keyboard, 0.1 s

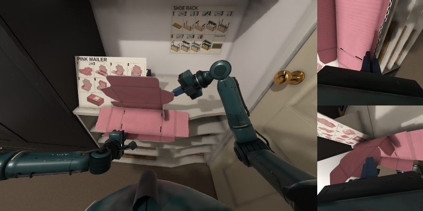R 58 273 402, -74 64 22, 64 77 -8, 0. L -172 470 320, 7 55 83, -5 83 -55, 3. Base. Head -5 40. Camera 1198, 0 64 77, 100 0 0

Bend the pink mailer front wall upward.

R> a1 s8 L> d1 r2 w8 k2 x3
